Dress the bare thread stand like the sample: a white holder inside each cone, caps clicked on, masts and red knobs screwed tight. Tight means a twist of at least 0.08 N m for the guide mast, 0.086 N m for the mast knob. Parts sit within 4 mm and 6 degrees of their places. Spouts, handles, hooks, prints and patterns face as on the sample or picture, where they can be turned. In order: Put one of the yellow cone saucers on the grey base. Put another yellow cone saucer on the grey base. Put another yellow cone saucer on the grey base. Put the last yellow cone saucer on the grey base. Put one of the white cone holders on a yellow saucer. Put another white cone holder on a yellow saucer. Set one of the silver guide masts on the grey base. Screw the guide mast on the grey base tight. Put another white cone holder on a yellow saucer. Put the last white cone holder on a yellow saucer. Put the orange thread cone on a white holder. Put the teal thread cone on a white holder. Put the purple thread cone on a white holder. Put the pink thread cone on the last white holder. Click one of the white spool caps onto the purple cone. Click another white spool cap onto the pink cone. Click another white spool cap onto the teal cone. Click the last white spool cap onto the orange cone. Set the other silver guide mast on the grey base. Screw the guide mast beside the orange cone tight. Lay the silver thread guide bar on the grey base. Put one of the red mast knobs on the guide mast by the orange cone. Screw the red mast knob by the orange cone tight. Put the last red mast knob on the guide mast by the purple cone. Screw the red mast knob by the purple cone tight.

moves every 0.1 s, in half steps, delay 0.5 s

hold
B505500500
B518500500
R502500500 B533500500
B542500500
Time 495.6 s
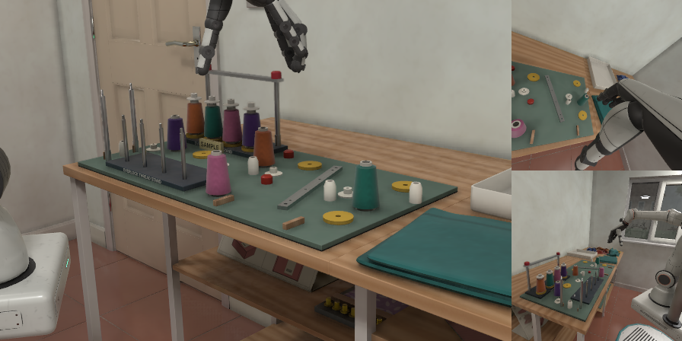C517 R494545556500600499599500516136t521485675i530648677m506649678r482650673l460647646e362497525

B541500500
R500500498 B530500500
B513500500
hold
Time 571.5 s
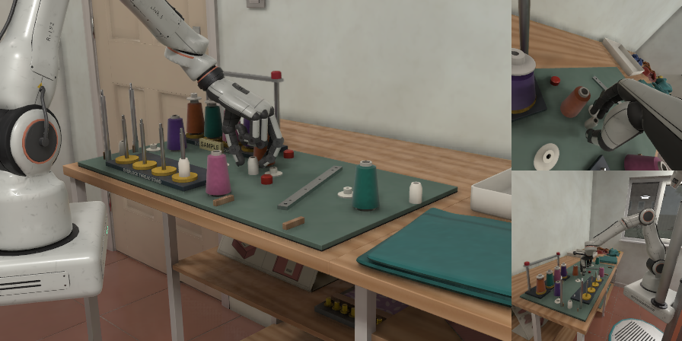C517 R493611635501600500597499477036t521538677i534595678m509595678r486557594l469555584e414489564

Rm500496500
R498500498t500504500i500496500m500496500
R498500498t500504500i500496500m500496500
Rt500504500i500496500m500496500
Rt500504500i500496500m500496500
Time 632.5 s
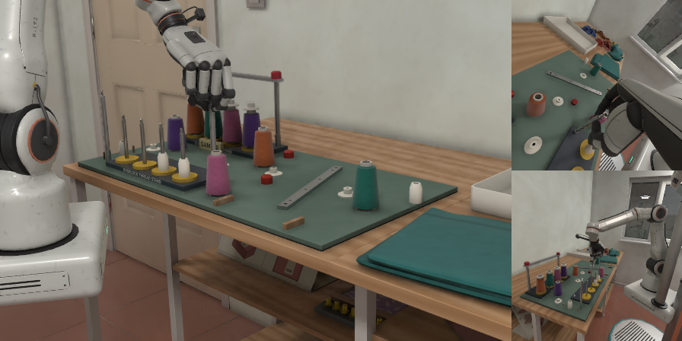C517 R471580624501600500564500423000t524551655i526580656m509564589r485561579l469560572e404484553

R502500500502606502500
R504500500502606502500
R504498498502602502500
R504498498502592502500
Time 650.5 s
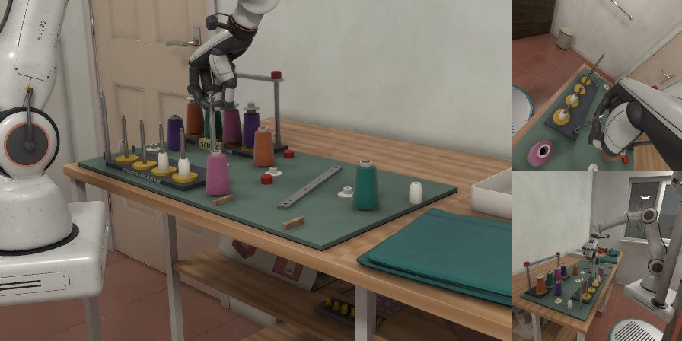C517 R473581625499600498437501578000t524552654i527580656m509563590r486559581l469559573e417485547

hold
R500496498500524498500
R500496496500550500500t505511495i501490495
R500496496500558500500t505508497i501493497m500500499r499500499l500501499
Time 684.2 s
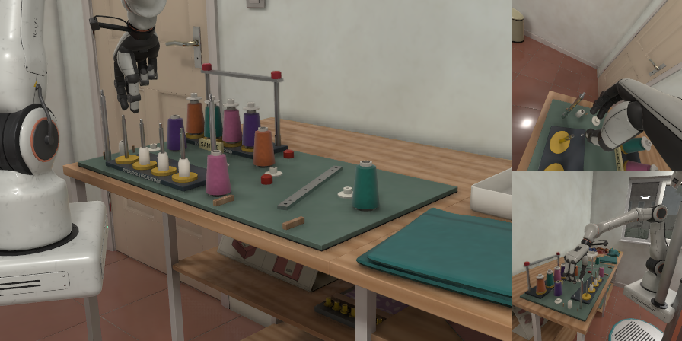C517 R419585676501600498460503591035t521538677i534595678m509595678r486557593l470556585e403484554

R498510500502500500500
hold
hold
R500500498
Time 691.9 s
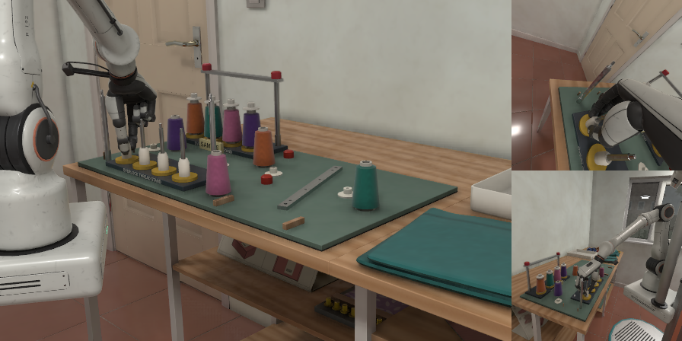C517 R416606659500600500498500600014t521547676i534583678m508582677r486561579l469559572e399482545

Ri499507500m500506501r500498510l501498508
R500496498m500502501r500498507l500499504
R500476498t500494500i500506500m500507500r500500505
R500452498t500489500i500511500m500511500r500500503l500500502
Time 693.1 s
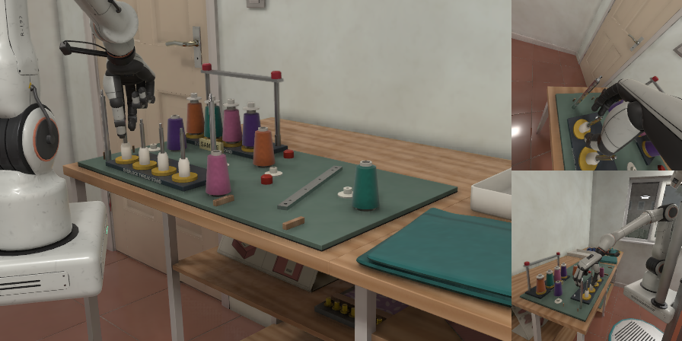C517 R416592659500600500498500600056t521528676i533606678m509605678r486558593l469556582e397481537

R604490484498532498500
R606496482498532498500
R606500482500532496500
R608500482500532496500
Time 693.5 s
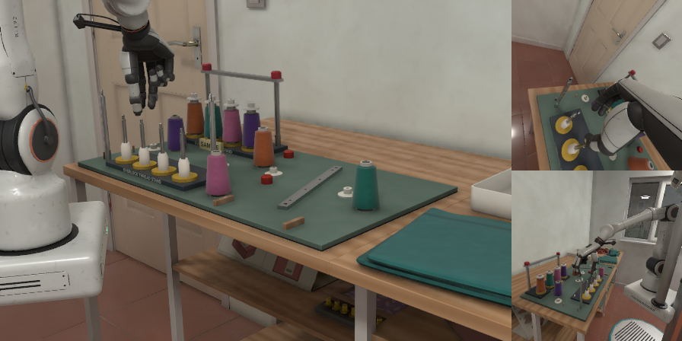C517 R431580657499600500514500599057t521527676i534606678m509605678r486557594l470556584e396481533

R606502484498532498500
R606506484498532498500
R604508484498532496500
R602510482498532496500
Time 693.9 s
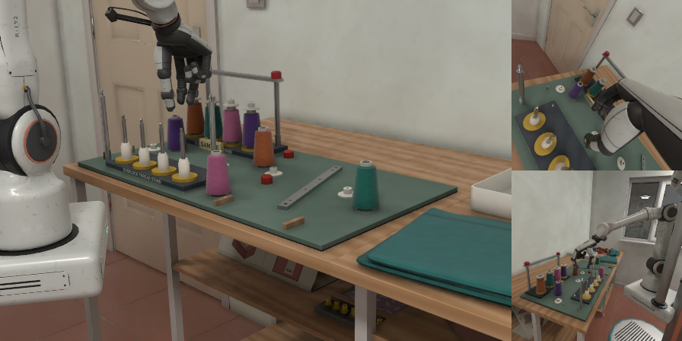C517 R453578653499600500538501593057t521527676i534606678m509605678r486557594l470555585e398481536

R600512482500530496500
R592516485500528496500
R563522490498518496500
R529528495498508496500
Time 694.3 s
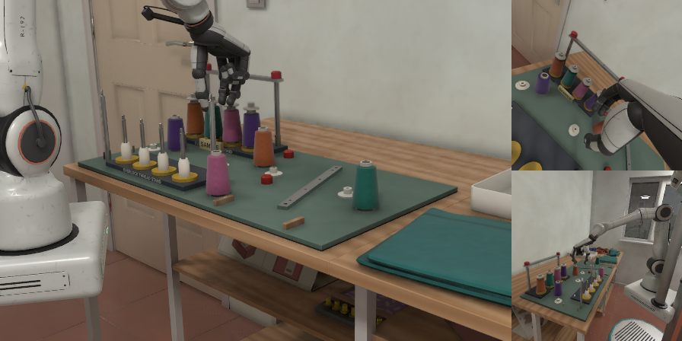C517 R476579650498600500558501581057t521527676i534606678m509605678r486557594l470555585e403482542

R509520495500504496500
R502510496
hold
hold
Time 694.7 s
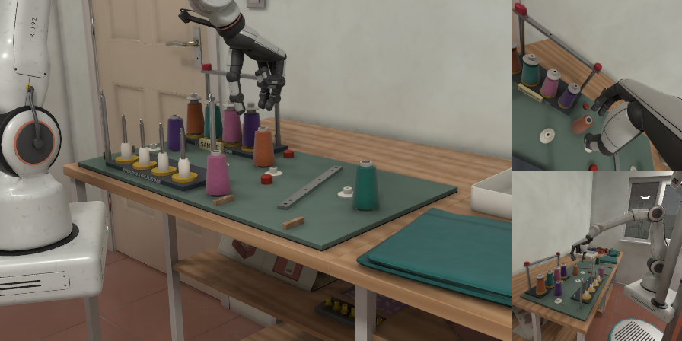C517 R497581647499600500575501566057t521527676i534606678m509605678r486557594l470555585e410484548

hold
hold
hold
R496498498
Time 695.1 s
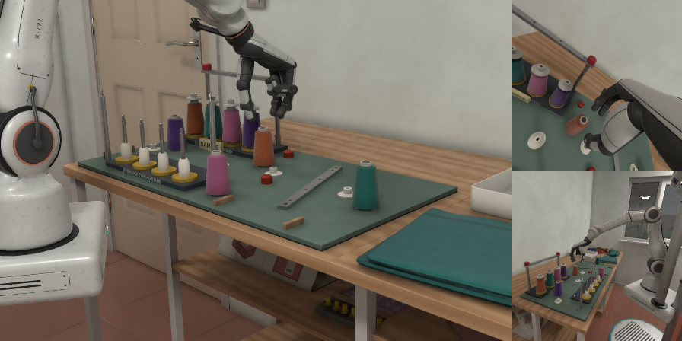C517 R501586646500600500578500563057t521527676i534606678m509605678r486557594l470555585e413485550

hold
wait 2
R497508508
R492522517
R492534519
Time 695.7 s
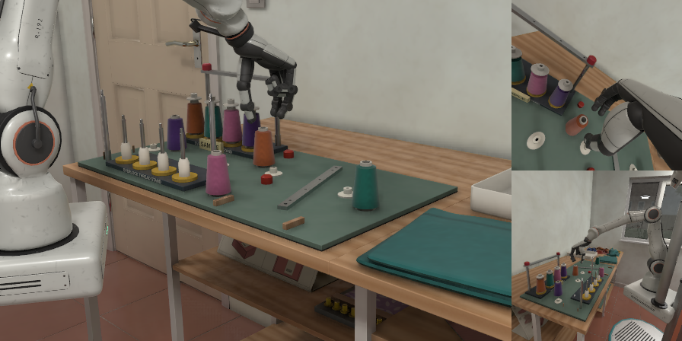C517 R501586646500600499578500563057t521527676i534606678m509605678r486557594l470555585e413485550

R494536516
R495538508
R498538500
R498532496
R498520496
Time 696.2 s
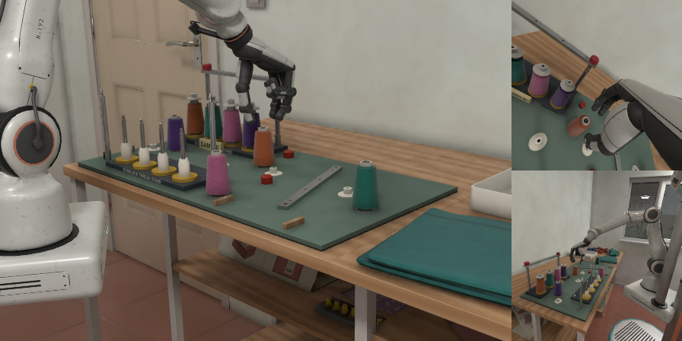C517 R500588648500600499578500563057t521527676i534606678m509605678r486557594l470555585e413485552

R498510498
hold
hold
hold
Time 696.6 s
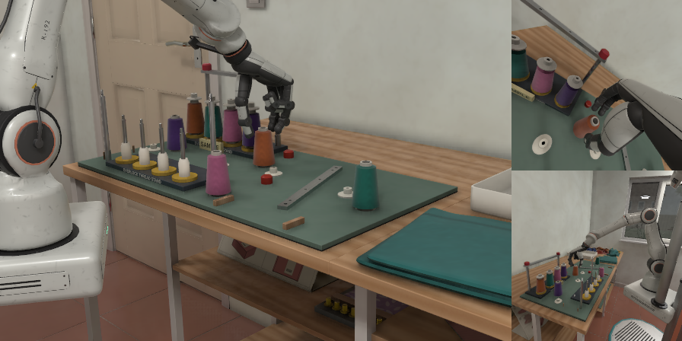C517 R500597651500600499578500563057t521527676i534606678m509605678r486557594l470555585e416487556

R500498498t500505500i500495500m500494500
Rt500510500i500490500m500489500
R500500498t500511500i500489500m500488500
Rt500510500i500489500m500489500
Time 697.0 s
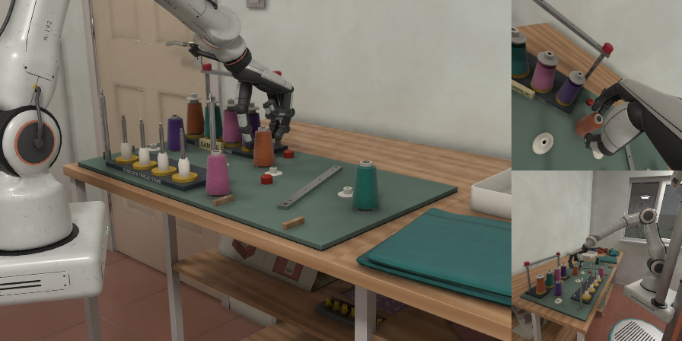C517 R500600650500600499578500563057t521527676i534606678m509605678r486557594l470555585e417487557

Rt500509500i500496500m500495500
R498498498t500499500i500501500m500499499
Rt501505498i499498499m500497498r500501497l501501498
Rt501510497i499494498m500494497r500500496l501501496
Rt501513497m500494498r500500496
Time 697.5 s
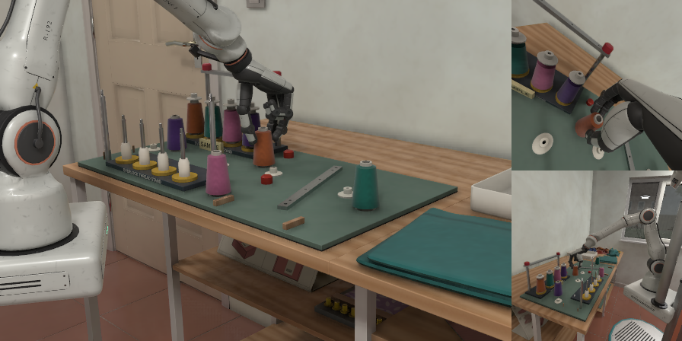C517 R500600650500600499578500563036t521537676i534595678m509594678r486557594l470555585e417487557

Rt501513497i499493499m500493498r500500496l501501496
R498494498m500493498r500500496l501501496
R498476498i499493499r500500496
R492456499r499501496l500500497
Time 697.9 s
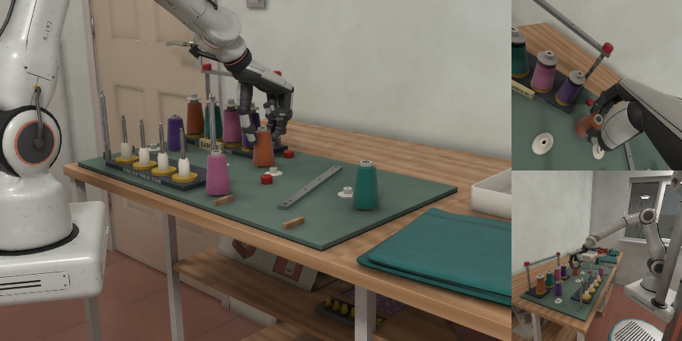C517 R500600650500600499578500563033t522539676i533594678m509592678r486557591l470556583e417487557

R466446503r499501496l500500497
R435448504
R413454506500498500500t500513497r500501497l500501497
R405460507
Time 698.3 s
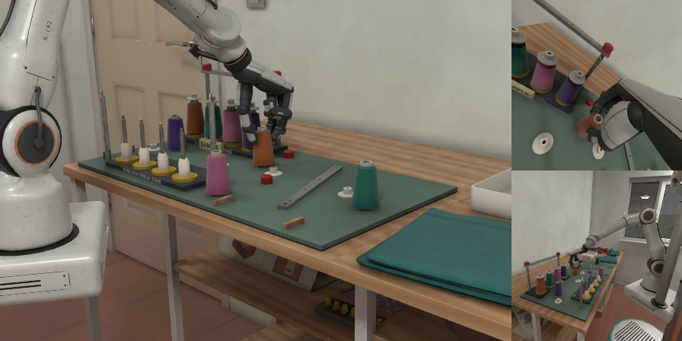C517 R500600650500600499578500563032t522539676i533593678m509591678r486557587l470557578e417487557

R403462507
R401462506498498502500r500502498l500501499
R401462506
R401462508
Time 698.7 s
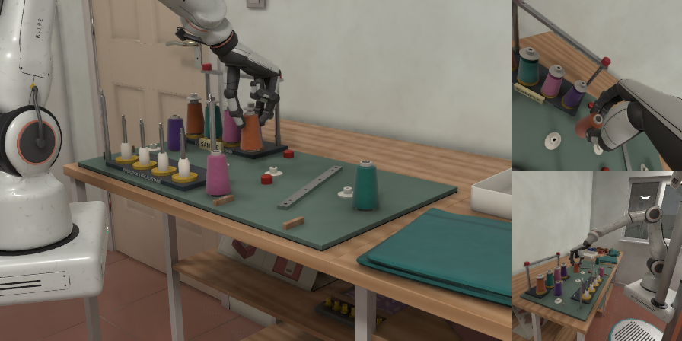C517 R491589651501600500578499563032t522539676i533593678m509591678r486558583l470557575e411485552

R401462508500498502500r499502499
R401462508
R401462506500498504500
R401464506
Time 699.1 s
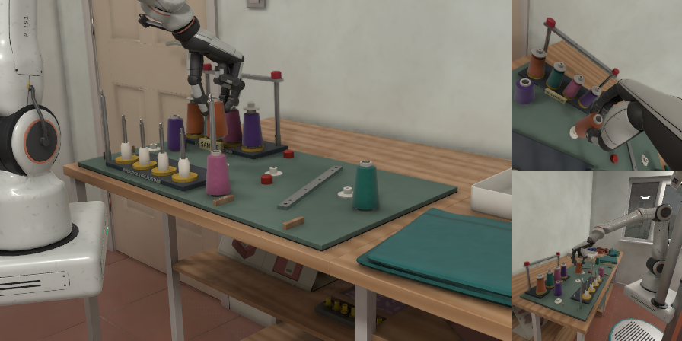C517 R470581653502600500577499564032t521539676i533593678m509591678r486559580l469559573e402482543

R403462509
R401462508498498502500
R403462509498496502500
R413470506
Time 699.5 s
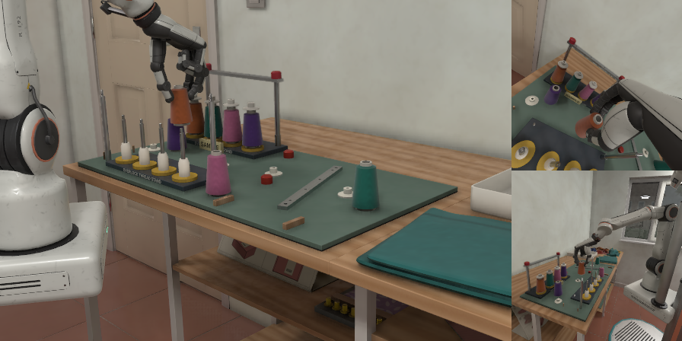C517 R448573656502600500577498564032t521539676i533593678m509591678r486561579l469559572e397481536

R441492504
R470514501
R488518501
R496506500
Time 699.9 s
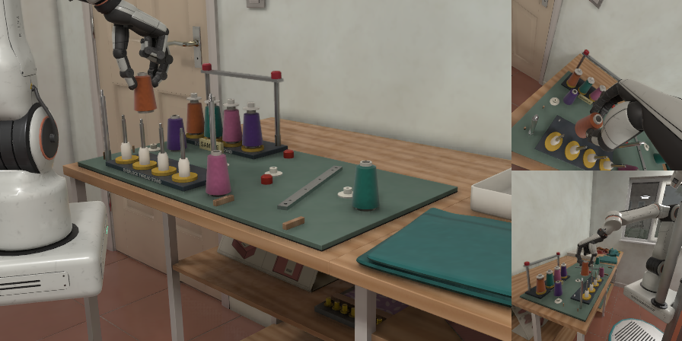C517 R427565658502600500576499565032t521539676i533593678m509591678r486561579l469559572e395481531

hold
hold
hold
hold
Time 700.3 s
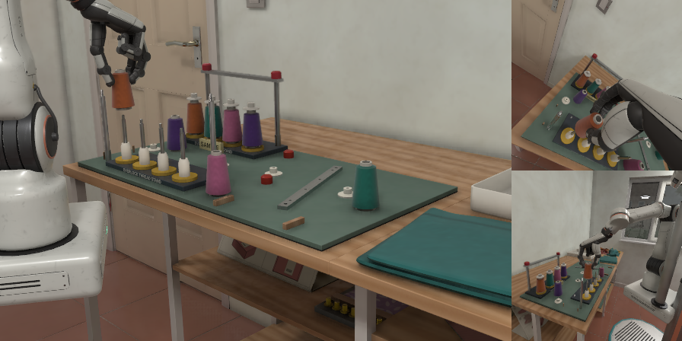C517 R416565659501600499576499566032t521539676i533593678m509591678r486561579l469559572e395481532

hold
R502500498
hold
hold
hold
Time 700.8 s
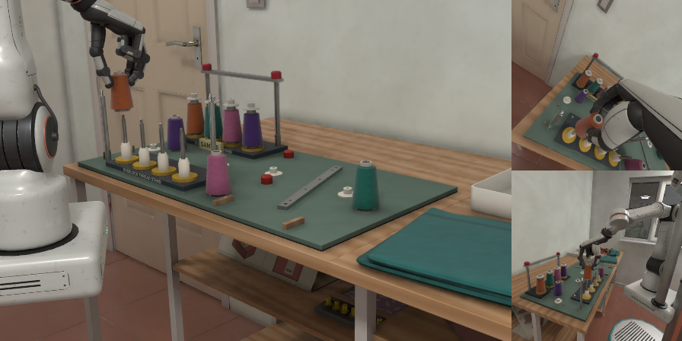C517 R416565659501600499575500566032t521539676i533593678m509591678r486561579l469559572e395481532

R500508496504500500500
R502518496506500501500
R502524498
R500528498
R500542498
R500558498
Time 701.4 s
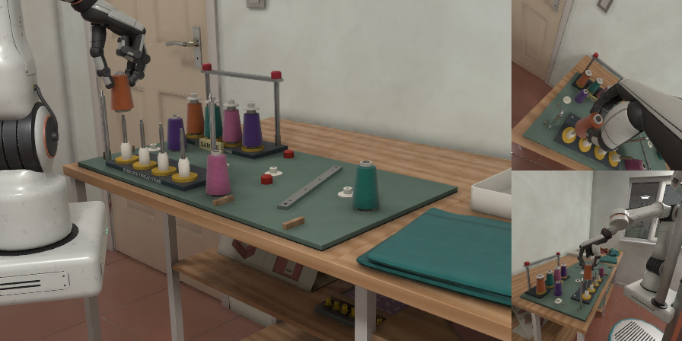C517 R416565659501600499575500566032t521539676i533593678m509591678r486561579l469559572e395481532

R500566498
R500566498
R500562498
R502556498
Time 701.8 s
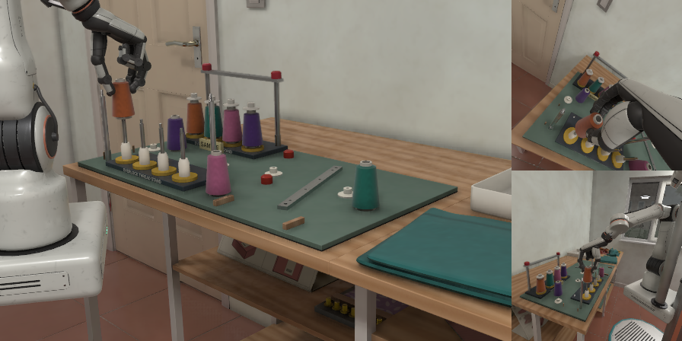C517 R416570659500600502575499566032t521539676i533593678m509591678r485561579l469559572e395481532

R500542496
R500526496
R500512498
hold
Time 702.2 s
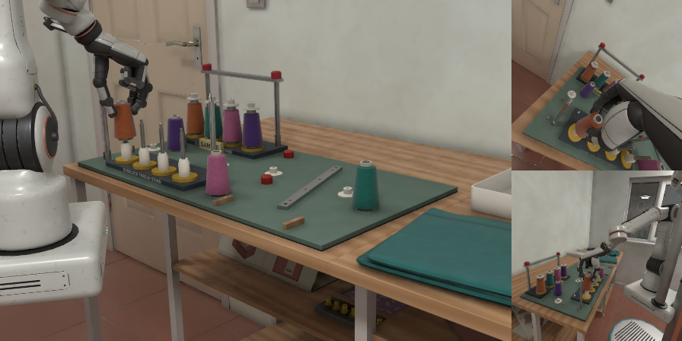C517 R416584659500600501575499566032t521539676i533593678m509591678r485561579l469559572e395481537

hold
hold
R500500498t500507499i500496499m500497499
Rt500501500i500499500m500499500
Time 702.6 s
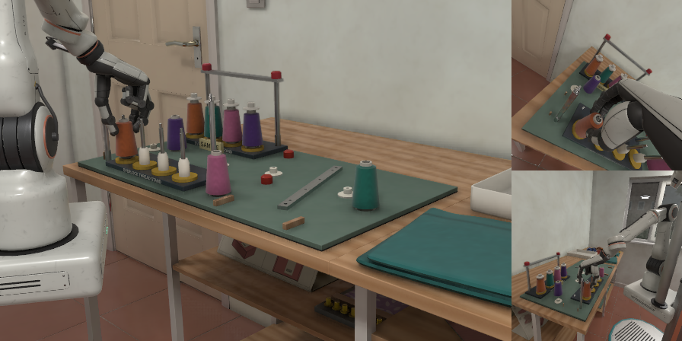C517 R416594659500600502575499566032t521539676i533593678m509591678r485561579l469559572e395481541

Rt500499500i500501500m500501500
R500498498t500499500i500502500m500502500
R500496498t500498500i500503500m500502500
Rt500497500i500503500m500503500
Rt500492500i500508500m500510500r500498505l501498503
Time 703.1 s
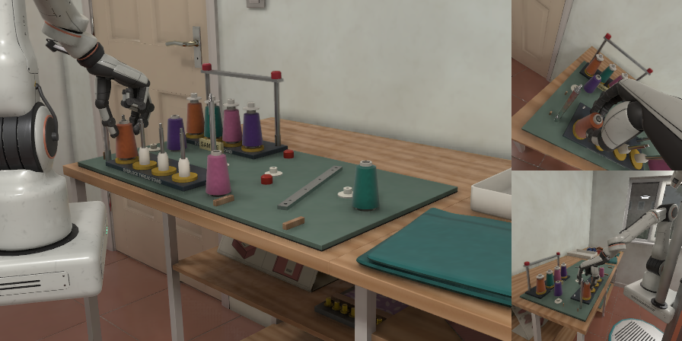C517 R416595659500600502575499566032t521539676i534593678m509591678r485561579l469559572e395481541

Rt500491500i500509500m500512500l501497505
Rr500497509l501497508
Rr500499506
R502496498r500500505l500500504
R502482498r500500503l501500502
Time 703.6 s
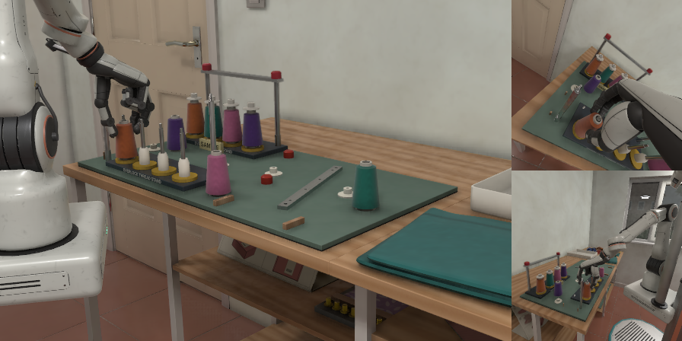C517 R416595659500600502575499566038t521536676i534596678m509594678r485561579l469559572e395481541

R500458498r500500503l501500503
R500432498r500500503
R500412498r500499502
R500398498
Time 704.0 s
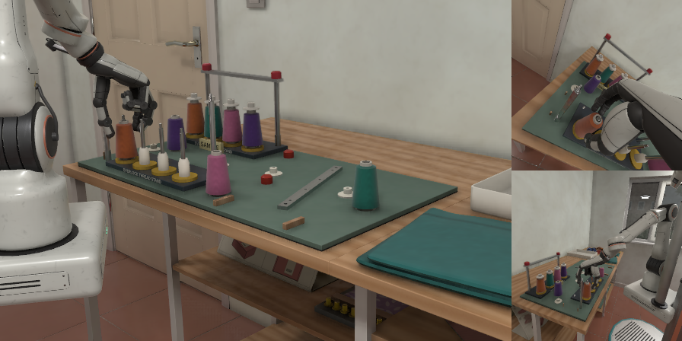C517 R416594659500600502575499566057t521527676i534605678m509606678r486558588l469556580e395481541

R502394498r500499501
R513396491
R530404479
R552428463
